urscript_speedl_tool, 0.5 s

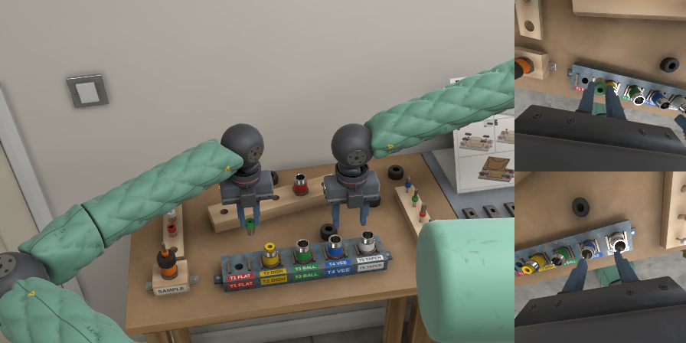R 146 905 926, 0 100 0, 100 0 9, 50. L -77 898 936, 0 100 0, 99 0 12, 20. Base. Camera 1041, -4 63 78, 100 7 0

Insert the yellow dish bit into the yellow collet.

speedl(in_tool([0.023, 0.229, -0.004, 0.00, 0.00, -0.02]), a=5) # right
rq_move(179) # right
speedl(in_tool([-0.061, 0.195, 0.000, 0.00, 0.00, 0.00]), a=5) # left
rq_move(254) # left
set_base([0.000, 0.000, 0.000])
